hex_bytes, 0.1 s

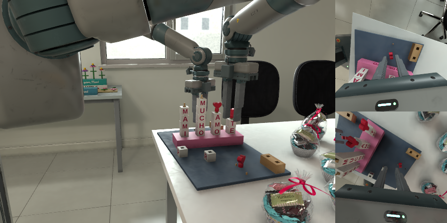R 200 207 728, -1 100 0, 59 0 -81, 30. L 133 292 974, 0 100 -1, 81 1 59, 31. Base. Camera 1151, 0 26 97, 100 0 0

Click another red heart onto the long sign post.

7DF8818E27FB808771C3A800800800800800800C2A800800800
